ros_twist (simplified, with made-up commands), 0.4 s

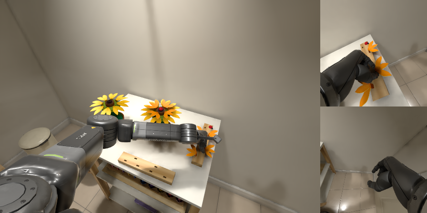R 478 -332 1096, 7 20 -98, 94 -33 0, 17, tips 15 25 125, 15 69 126, 7 44 74, -10 41 66, -21 39 59. L 549 73 842, 2 -29 -96, -100 -7 0, 3, tips 15 -32 124, 16 -57 126, 7 -44 74, -10 -40 65, -21 -39 59. Base. Head 30 39. Camera 69 41 1464, 67 39 -63, 50 -87 0

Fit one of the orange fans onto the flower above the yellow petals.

right_twist: {linear: {x: 0.000, y: 0.000, z: 0.000}, angular: {x: 0.00, y: 0.00, z: 0.00}}
right_gripper: {position: 0.017}
right_thumb: {thumb_x: 0.000, thumb_y: 0.000, thumb_z: 0.000}
right_index: {index_x: 0.000, index_y: 0.000, index_z: 0.000}
right_middle: {middle_x: 0.000, middle_y: 0.000, middle_z: 0.000}
right_ring: {ring_x: 0.000, ring_y: 0.000, ring_z: 0.000}
right_little: {little_x: 0.000, little_y: 0.000, little_z: 0.000}
left_twist: {linear: {x: 0.001, y: 0.004, z: 0.000}, angular: {x: -0.11, y: -0.01, z: 0.00}}
left_gripper: {position: 0.000}
left_thumb: {thumb_x: 0.000, thumb_y: 0.000, thumb_z: 0.000}
left_index: {index_x: 0.000, index_y: 0.000, index_z: 0.000}
left_middle: {middle_x: 0.000, middle_y: 0.000, middle_z: -0.003}
left_ring: {ring_x: 0.000, ring_y: -0.002, ring_z: -0.002}
left_little: {little_x: 0.000, little_y: 0.000, little_z: 0.000}
cmd_vel: {linear: {x: 0.000, y: 0.000}, angular: {z: 0.000}}
head: {pan: 0.00, tilt: 0.00}
